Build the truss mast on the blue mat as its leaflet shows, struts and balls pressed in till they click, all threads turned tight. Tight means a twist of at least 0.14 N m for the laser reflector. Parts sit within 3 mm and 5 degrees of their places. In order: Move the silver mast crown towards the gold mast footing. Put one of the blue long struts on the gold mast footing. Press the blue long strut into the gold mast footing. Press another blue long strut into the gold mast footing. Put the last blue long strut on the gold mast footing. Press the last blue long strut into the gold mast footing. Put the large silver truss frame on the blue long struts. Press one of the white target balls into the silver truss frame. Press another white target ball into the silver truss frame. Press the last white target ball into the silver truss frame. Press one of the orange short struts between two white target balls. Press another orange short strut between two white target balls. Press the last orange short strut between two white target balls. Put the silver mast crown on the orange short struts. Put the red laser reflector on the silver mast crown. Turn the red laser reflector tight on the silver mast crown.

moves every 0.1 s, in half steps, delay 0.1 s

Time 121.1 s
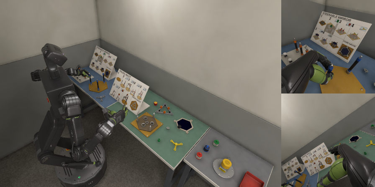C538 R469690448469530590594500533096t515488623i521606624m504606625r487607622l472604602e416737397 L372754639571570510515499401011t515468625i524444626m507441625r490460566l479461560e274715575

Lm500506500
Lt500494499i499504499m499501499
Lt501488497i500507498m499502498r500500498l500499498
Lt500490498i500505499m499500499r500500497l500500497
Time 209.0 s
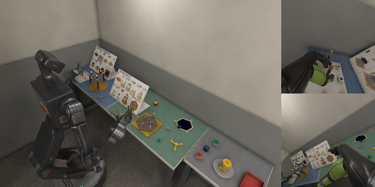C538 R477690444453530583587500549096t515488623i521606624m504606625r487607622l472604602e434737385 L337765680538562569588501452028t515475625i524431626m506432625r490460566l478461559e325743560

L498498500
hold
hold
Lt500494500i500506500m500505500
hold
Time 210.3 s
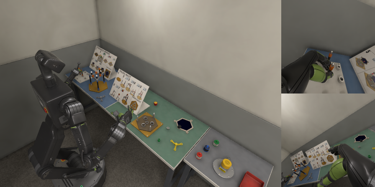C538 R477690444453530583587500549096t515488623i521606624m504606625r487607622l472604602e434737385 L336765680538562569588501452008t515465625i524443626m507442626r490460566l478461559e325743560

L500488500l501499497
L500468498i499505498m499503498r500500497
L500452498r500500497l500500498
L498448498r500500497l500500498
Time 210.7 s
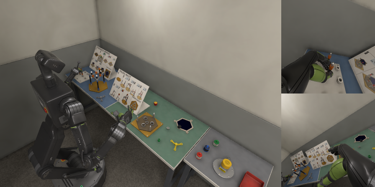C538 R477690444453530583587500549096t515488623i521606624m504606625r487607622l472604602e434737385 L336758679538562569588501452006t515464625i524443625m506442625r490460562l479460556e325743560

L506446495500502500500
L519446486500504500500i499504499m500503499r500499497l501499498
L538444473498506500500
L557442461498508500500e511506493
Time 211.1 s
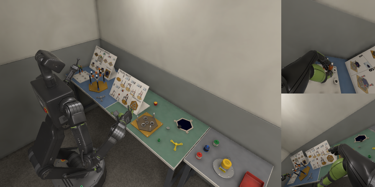C538 R477690444453530583587500549096t515488623i521606624m504606625r487607622l472604602e434737385 L341748677539562568586500450006t515464625i524443625m506442625r490459559l479460553e326742560

L568440452500510500500r500499498l500499499e513506491
L572442450500512500500
L572440450500512500500
L572440450500512500500
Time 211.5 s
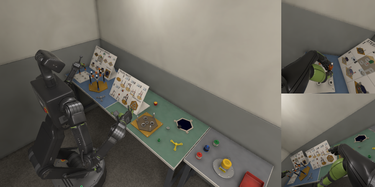C538 R477690444453530583587500549096t515488623i521606624m504606625r487607622l472604602e434737385 L356735666544562565582500443006t515464625i524443625m506442625r490458558l479459552e330744559

L570440452500512500500
L570442452500512500500e532494507
L572444450500512500500e534494507
L575454448500512498500e538494503
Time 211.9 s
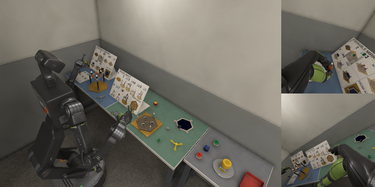C538 R477690444453530583587500549096t515488623i521606624m504606625r487607622l472604602e434737385 L372723655549562561577501437006t515464625i524443625m506442625r490458557l479459552e337743559

L575464448500512498500e540496497
L572476450500510500500e539498491
L557496461500508500500e527502486
L532522477e510510481
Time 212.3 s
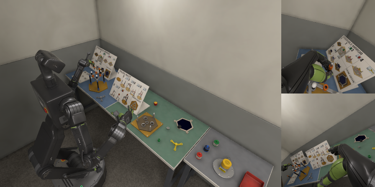C538 R477690444453530583587500549096t515488623i521606624m504606625r487607622l472604602e434737385 L388718645554562557573501431006t515464625i524443625m506442625r490458557l479459552e345743558

L511530491
hold
hold
hold
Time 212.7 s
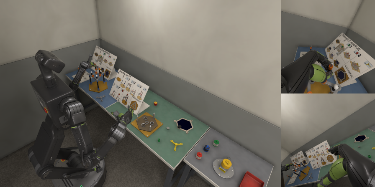C538 R477690444453530583587500549096t515488623i521606624m504606625r487607622l472604602e434737385 L390722643554562557572501431006t515464625i524443625m506442625r490458557l479459552e345744555

hold
L500504502493500507500
L502506502491500513500
L502504502493500509500
hold
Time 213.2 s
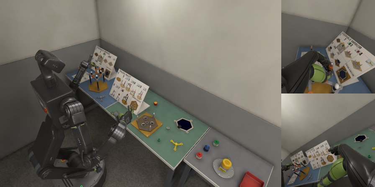C538 R477690444453530583587500549096t515488623i521606624m504606625r487607622l472604602e434737385 L390724644550568554572502431006t515464625i524443625m506442625r490458557l479459552e346743557

hold
hold
L496506500
L496516500
L498522502
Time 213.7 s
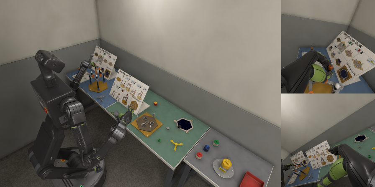C538 R477690444453530583587500549096t515488623i521606624m504606625r487607622l472604602e434737385 L390726644550568554572502431006t515464625i524443626m506442625r490458557l479459552e346743556

L498520502
hold
Lt500492498r500499500
L498500500
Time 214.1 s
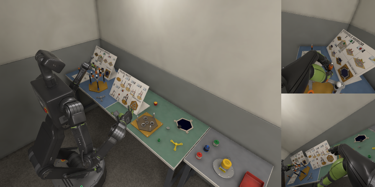C538 R477690444453530583587500549096t515488623i521606624m504606625r487607622l472604602e434737385 L390728644550568554572502431006t515464625i524443626m506442625r490458557l479459552e345744555

hold
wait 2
L498502502t500486495i499507497m500506498
L500504502t501478491i498511496m500510496
L498510502t501474489i497513495m500511495
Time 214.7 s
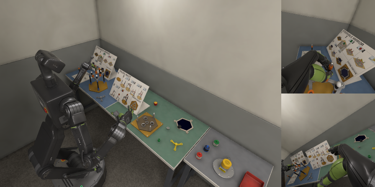C538 R477690444453530583587500549096t515488623i521606624m504606625r487607622l472604602e434737385 L390728644550568554572502431005t515463625i524444625m506442625r490458558l479459552e345744555

L498516500m499511495r499500499l500500499
L498522500
L500528502r500499498
L500532502
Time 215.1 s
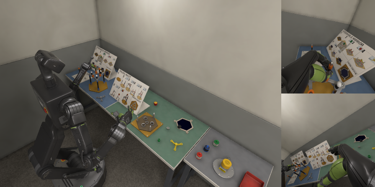C538 R477690444453530583587500549096t515488623i521606624m504606625r487607622l472604602e434737385 L390729643551566555572503431004t516462624i523444625m506443624r490458557l478459552e344745554

L500534502
Lt501476489
hold
hold
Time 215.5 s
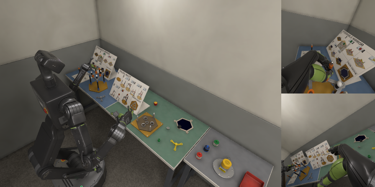C538 R477690443453530583587500549096t515488623i521606624m504606625r487607622l472604602e434737385 L390730643551566555572503431003t519461624i523443626m506443624r490457556l478459551e344746554

L502518504
L502506504e499496506
L502498502496500502500
L500490502
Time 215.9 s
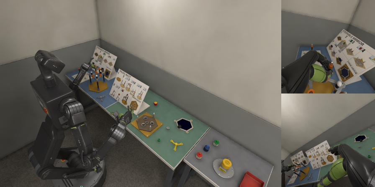C538 R477690444453530583587500549096t515488623i521606624m504606625r487607622l472604602e434737385 L390729643550567554572502431003t517461624i523444626m506442625r490457556l478459551e344745555

L500488502
hold
Lt503476490
hold
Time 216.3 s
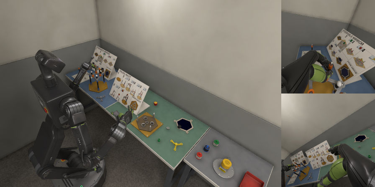C538 R477690444453530583587500549096t515488623i521606624m504606625r487607622l472604602e434737385 L390728643550568554572502431004t517462624i523444626m506442625r490457556l478459551e345744555

hold
hold
L498500502t502486495i499507497m500507497
L498506502t500499500i500501500m500501500
Lt500502500i500498500m500498500
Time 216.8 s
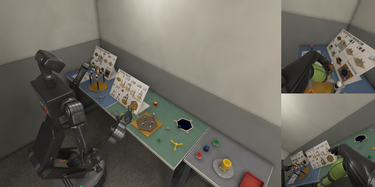C538 R477690444453530583587500549096t515488623i521606624m504606625r487607622l472604602e434737385 L390729644550568554572502431006t517463625i523443626m505442625r490457556l478459551e344745555

Lt500503500i500496500m500496500
Lt499509499i500489500m500490500r500501502l500501502
Lt499511499i500489500m500489500r500502504
Lt499509500i500493500m501494501r500503505l500502505
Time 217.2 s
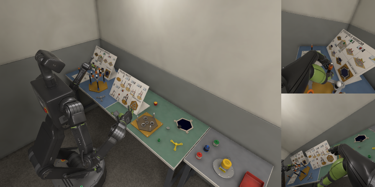C538 R477690444453530583587500549096t515488623i521606624m504606625r487607622l472604602e434737385 L390729644550568554572502431023t516471624i523434626m506433625r490458558l478459553e344745555

Lt499504501r500501506
L491490491
L478474478t500499500r500500504l501500502
L458472476500498500500
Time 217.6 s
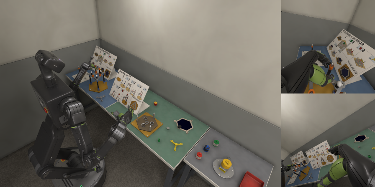C538 R477690444453530583587501549096t515488623i521606624m504606625r487607622l472604602e434737385 L387726641550568554572502431028t515475625i523432626m506431626r490460565l479461557e344745555

L439486487500496500500l501500502
L423508506502492498500r500500501l500500502e453514492
L412530523502488498500e445516487
L405542534502486498500e445514483
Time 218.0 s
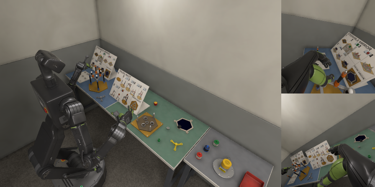C538 R477690444453530583587500549096t515488623i521606624m504606625r487607622l472604602e434737385 L373728642547567557576502435028t515474624i523432626m506431626r490460566l479461559e335748553

L406546538502484498500e449512482
L408546540502484498500e455508484
L412546545502484498500e463504489
L417546551502484498500e470498497
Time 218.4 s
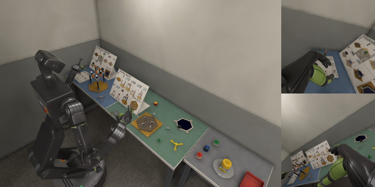C538 R477690444453530583587500549096t515488623i521606624m504606625r487607622l472604602e434737385 L353738651542565563583502444028t515474624i523432626m507431626r490460566l479461559e325749550

L421546558502484498500e477494506
L426546564502486498500e485490515
L430546570502484498500e492486523
L436546573502484498500e499480532
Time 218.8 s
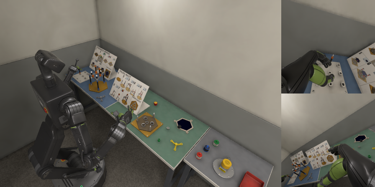C538 R477690444453530583587500549096t515488623i521606624m504606625r487607622l472604602e434737385 L337748665536564568588501453028t515474624i523432626m507431626r490460566l479461559e321747553

L438544573502484498500e503474538
L446538568502486498500e505472541
L455532558502488500500
L469522538502492500500
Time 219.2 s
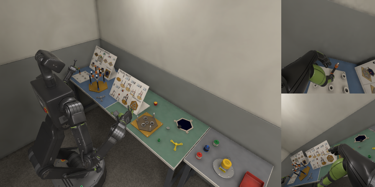C538 R477690444453530583587500549096t515488623i521606624m504606625r487607622l472604602e434737385 L324757680529562572592501462028t515474624i523432626m507431626r490460566l479461559e322742561

L487508515
hold
hold
L502496500
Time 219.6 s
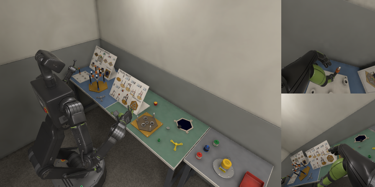C538 R477690444453530583587500549096t515488623i521606624m504606625r487607622l472604602e434737385 L322758682528562573593501463028t515474624i523432626m507431626r490460566l479461559e322741562

L503502506
L507510517
L510516523
L512518525
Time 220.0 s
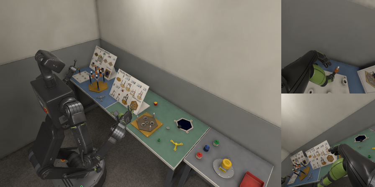C538 R477690444453530583587500549096t515488623i521606624m504606625r487607622l472604602e434737385 L324760685528562573593501463028t515474624i523432626m507431626r490460566l479461559e324738565

L512518525
L512518525
L508514519
L503506508
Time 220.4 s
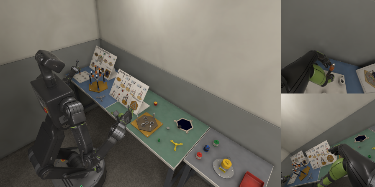C538 R477690444453530583587500549096t515488623i521606624m504606625r487607622l472604602e434737385 L326764690528562573593501463028t515474624i523432626m507431626r490460566l479461559e328734570

hold
hold
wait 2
Lt500495500i501506500m500506500
hold
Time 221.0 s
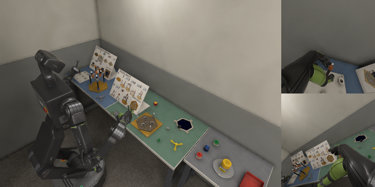C538 R477690444453530583587500549096t515488623i521606624m504606625r487607622l472604602e434737385 L326764690528562573593501463023t515472624i524435626m507434626r490460566l479461559e328734570

Li500506500m500506500
Lt500496500i500506500m500506500
Lt500496500i500506500m500506500
Lt500496500i500506499m500506499
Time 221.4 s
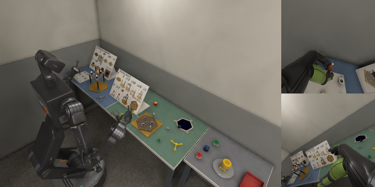C538 R477690444453530583587500549096t515488623i521606624m504606625r487607622l472604602e434737385 L326764690528562573593501463010t516467624i524442626m507442626r490460566l479461559e328734570

Lt500496500i500507499m500506499
Lt499500500i500506500m500501500
Li500503500
Lt500493498i499500499m499503498
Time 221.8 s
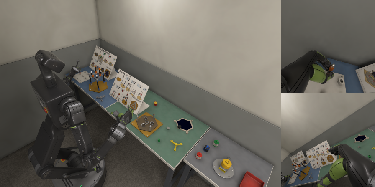C538 R477690444453530583587500549096t515488623i521606624m504606625r487607622l472604602e434737385 L326764690528562573593501463009t515469625i524447626m507443626r490460566l479461559e328734570

Lt501489497i499501499m499505498r500500497l500500497
Li499501499m500504498l501500497
L500486498i499503499m500505498r500500497
L500466498r500500497l501499498
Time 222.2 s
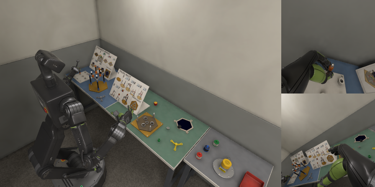C538 R477690444453530583587500549096t515488623i521606624m504606625r487607622l472604602e434737385 L326763690528562573593501463006t515466624i524446625m506443626r491460563l479461557e328734570

L500450500l500500498
L500446500r500500497l500500498
L505446490500504500500r500500497l500500498
L514446473500510500500
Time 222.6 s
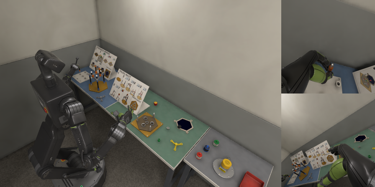C538 R477690444453530583587500549096t515488623i521606624m504606625r487607622l472604602e434737385 L327753690529562573593501463006t515466624i524446625m506444626r491460560l479461554e327734570

L524446454500518500500e470528469
L535446437500528500500t500492498r499499499l500499499
L544444425500534500500
L547446422500534500500
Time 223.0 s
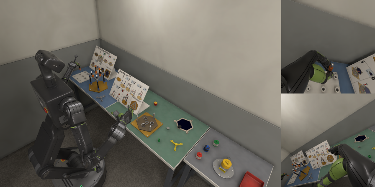C538 R477690444453530583587500549096t515488623i521606624m504606625r487607622l472604602e434737385 L335742677541562567585501447006t515466624i524446625m506444626r490459558l479459553e320741562

L549446424500534500500r500498499l500499499e460518469
L549446424500536498500e460510475
L549444424500536498500e463504481
L549444424500534500500e469500487
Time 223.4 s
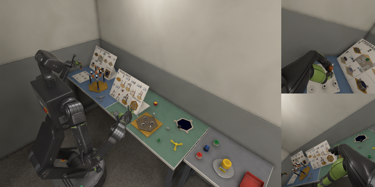C538 R477690444453530583587500549096t515488623i521606624m504606625r487607622l472604602e434737385 L346730660557562554569501428006t515466624i524446625m506444626r490457557l478459552e313743556

L548446426500534500500e472496494
L550444426500536500500
L554448426500536500500
L560456429498534500500
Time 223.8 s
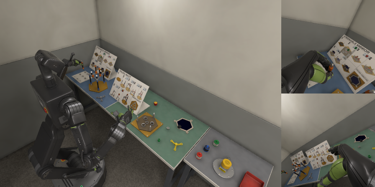C538 R477690444453530583587500549096t515488623i521606624m504606625r487607622l472604602e434737385 L358719644568562539549501413006t515466624i524446625m506444626r490457557l478459552e308743555

L570470436498534500500
L583486445500536498500
L588500455500534498500
L585510463498532500500e515500507
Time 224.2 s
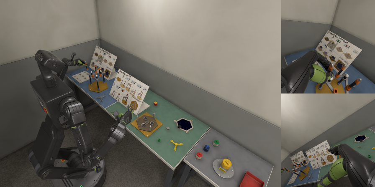C538 R477690444453530583587500549096t515488623i521606624m504606625r487607622l472604602e434737385 L375716631576562520526500403006t515466624i524446625m506444626r490457557l478459552e311742557

L566520475500524500500e510504501
L535534487500512498500
L512534495
L502516498
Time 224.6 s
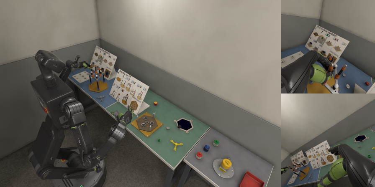C538 R477690444453530583587500549096t515488623i521606624m504606625r487607622l472604602e434737385 L384722626578562512515500401006t515466624i524446625m506444626r490457557l478459552e312744555

L498504500500500500500
hold
hold
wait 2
L500498502
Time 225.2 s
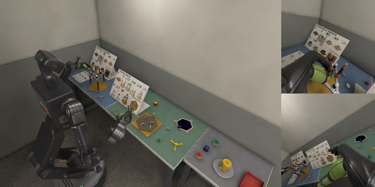C538 R477690444453530583587500549096t515488623i521606624m504606625r487607622l472604602e434737385 L384722626578562512515500401006t515466624i524446625m506444626r490457557l478459552e312745554

hold
hold
hold
L502500500498500506500
L506504502497500510500
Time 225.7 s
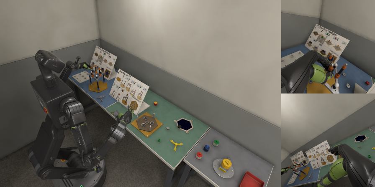C538 R477690444453530583587500549096t515488623i521606624m504606625r487607622l472604602e434737385 L384722627577562511515500401006t515466624i524446625m506444626r490457557l478459552e313744555

L504502502498500506500
hold
hold
L498502500
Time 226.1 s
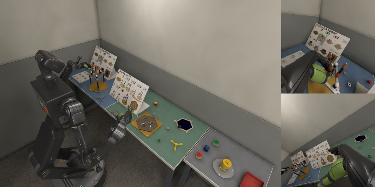C538 R477690444453530583587500549096t515488623i521606624m504606625r487607622l472604602e434737385 L385723627575565510515499401006t515466624i524446625m506444626r490457557l478459552e313743557

L498504500
L498512500
L498516500
L498518500
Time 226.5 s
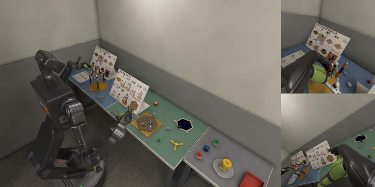C538 R477690444453530583587500549096t515488623i521606624m504606625r487607622l472604602e434737385 L385725627575565510515499401006t515466624i524446625m506444626r490457557l478459552e312744555

L498518500
hold
L500502500
hold
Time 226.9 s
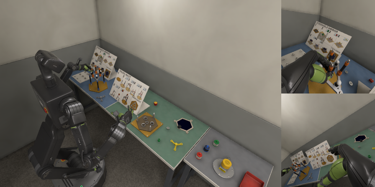C538 R477690444453530583587500549096t515488623i521606624m504606625r487607622l472604602e434737385 L385728627575565510515499401006t515466624i524446625m506444626r490457557l478459552e312745553

Lt499492498m500504499
Lt499490497i499505498m500505498l500500501
L500500500t501482494i498508497m499509496r500500501
L500502498t502475490i497512495m499513494r499500500
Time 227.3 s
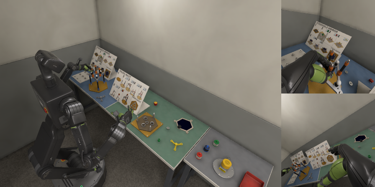C538 R477690444453530583587500549096t515488623i521606624m504606625r487607622l472604602e434737385 L385728627575565510515499401005t515465624i523446625m506444626r490457558l478458553e312745553

L500508498t502475490r500500499l501500499
L500514500t502475490i498512495m499513494
L500522500498500502500l500500499
L500526500m498513493
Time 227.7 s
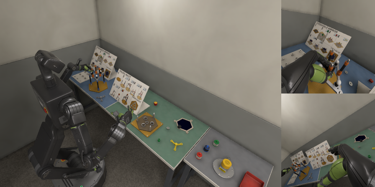C538 R477690444453530583587500549096t515488623i521606624m504606625r487607622l472604602e434737385 L385729626575565511515500401004t516464624i524447625m507444626r490457557l478458551e312746552

L500530500
L500532500
Lt501475490r500499499
hold
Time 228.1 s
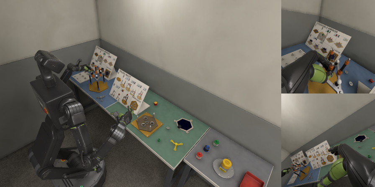C538 R477690443453530583587500549096t515488623i521606624m504606625r487607622l472604602e434737385 L385729626576564512515500401003t518463624i524446625m507443625r490457556l478459551e312746551

hold
L502518502
L502508502
L502498502
L502490502
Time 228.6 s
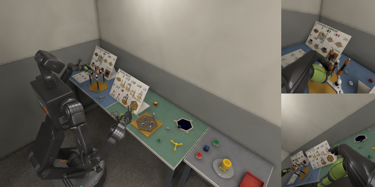C538 R477690444453530583587500549096t515488623i521606624m504606625r487607622l472604602e434737385 L385729626575565510515499401004t517464624i524447625m506443625r490457556l478459551e312746553

L500490500
L498490500
hold
hold
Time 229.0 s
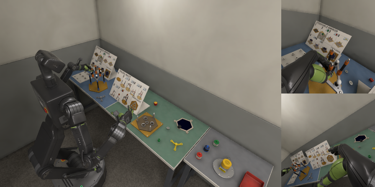C538 R477690444453530583587500549096t515488623i521606624m504606625r487607622l472604602e434737385 L385728626575566510515498401004t516464624i524446625m506443625r490457556l478459551e312745554

L498500500t502478491i497510496m499513494
L498502500t501490497i499505499m500506498
L498502498t500501500i500499500m500499500
Lt500503500i500498500m500498500
L500498500t500504499i500496499m500496499
